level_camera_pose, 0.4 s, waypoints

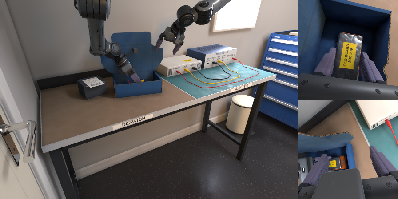R 88 226 979, -35 81 47, 93 27 24, 94. L -66 377 916, 56 82 14, 25 0 -97, 55. Base. Camera 434, 0 48 88, 100 1 0
R522556495465581547593527524094 L483594479556582514525500403055 B500500500

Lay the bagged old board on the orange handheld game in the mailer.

L483597479555582514525500403072
